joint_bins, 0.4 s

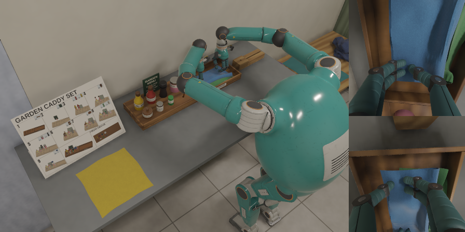R joints 102 37 -70 66 -92 93 50, 586 -85 853, -8 0 -100, -100 -1 8, 19, tips 0 -35 145, 12 1 142, -12 1 142. L joints 103 41 -73 73 -95 86 -125, 599 85 854, 6 0 -100, -100 0 -6, 4, tips 0 11 146, 12 -10 146, -12 -10 146. Torso joints 415. Base. Camera -451 974 2074, 55 -39 -74, -58 -81 0

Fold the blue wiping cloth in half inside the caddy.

129 125 128 121 128 128 124 40 128 128 128 128 128 128 128 128 128 128 128 128 128 128 128 128 10 128 128 128 128 128 128 128 128 128 128 128 128 128
